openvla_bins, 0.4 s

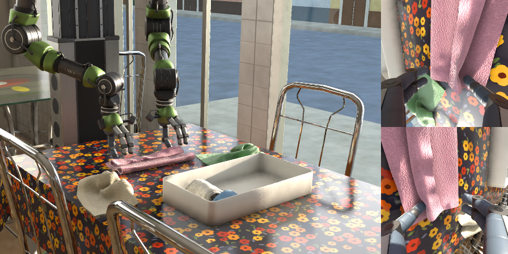R -222 91 1816, 33 90 -28, 45 -41 -79, 68, tips 0 -45 146, 12 40 146, -12 40 146. L -47 63 1933, 33 90 -27, -46 41 79, 68, tips 0 45 145, 12 -40 146, -12 -40 146. Base. Camera 1391, 2 -96 -26

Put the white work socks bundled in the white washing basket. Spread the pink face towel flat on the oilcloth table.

127 126 128 130 128 128 147 128 131 128 128 128 128 128 128 128 127 126 128 128 128 128 144 128 124 128 128 128 128 128 128 128 128 128 128
